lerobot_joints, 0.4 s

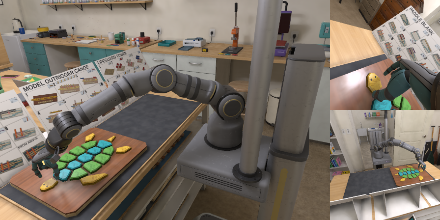R joints -37 58 23 57 -54 44 58, 509 449 69, 0 -1 -100, 95 32 0, 32, tips 13 8 104, 13 69 105, 6 37 55. Torso joints 504. Base. Camera -137 804 589, 44 -78 -44, -88 -47 -4
{"j1.pos": -37.1, "j2.pos": 57.7, "j3.pos": 23.1, "j4.pos": 56.7, "j5.pos": -54.1, "j6.pos": 43.9, "j7.pos": 57.9, "grip.pos": 40, "thumb_x.pos": 13.0, "thumb_y.pos": 8.4, "thumb_z.pos": 104.5, "index_x.pos": 12.7, "index_y.pos": 68.9, "index_z.pos": 105.2, "middle_x.pos": 5.7, "middle_y.pos": 37.0, "middle_z.pos": 55.0, "t1.pos": 503.7, "forward.pos": 0.0, "left.pos": 0.0, "turn_left.pos": 0.0}

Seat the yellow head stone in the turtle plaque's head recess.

{"j1.pos": -14.1, "j2.pos": 40.3, "j3.pos": 34.3, "j4.pos": 86.3, "j5.pos": -48.1, "j6.pos": 27.6, "j7.pos": 35.6, "grip.pos": 42, "thumb_x.pos": 13.1, "thumb_y.pos": 6.6, "thumb_z.pos": 104.4, "index_x.pos": 12.8, "index_y.pos": 71.2, "index_z.pos": 105.2, "middle_x.pos": 4.7, "middle_y.pos": 36.7, "middle_z.pos": 61.3, "t1.pos": 503.8, "forward.pos": 0.0, "left.pos": 0.0, "turn_left.pos": 0.0}
